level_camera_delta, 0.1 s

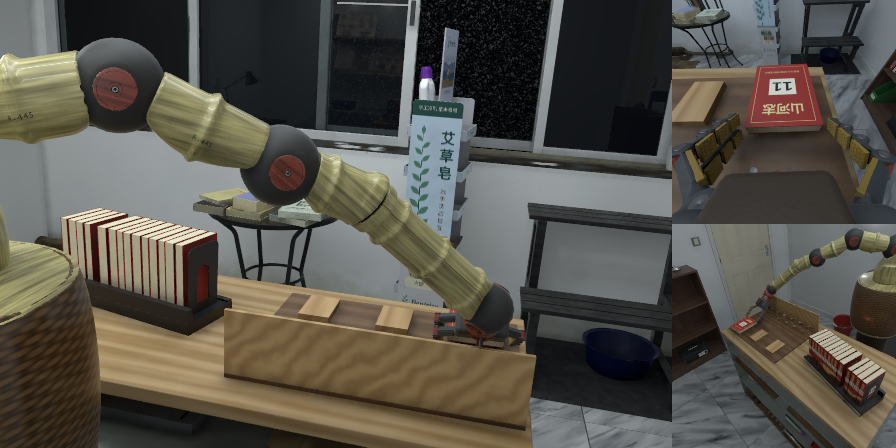R 311 549 1147, 17 57 80, 98 0 -21, 129. Base. Camera 588, 1 27 96, 100 -5 0

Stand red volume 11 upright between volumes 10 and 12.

R500500500500500500460 B500500500
